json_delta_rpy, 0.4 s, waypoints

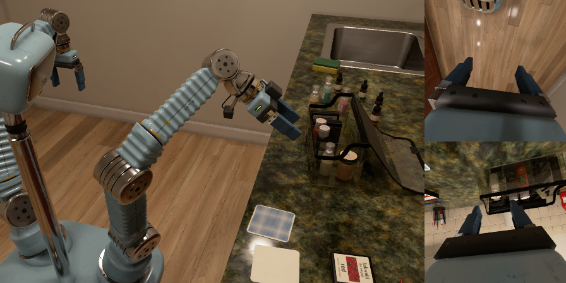R 190 -598 1049, 13 -78 -62, 99 16 0, 63. L 425 203 930, 0 0 -100, 0 100 0, 94. Camera -615 -649 1538, 79 25 -56, 30 -95 0

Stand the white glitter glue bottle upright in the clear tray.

{"done": true}
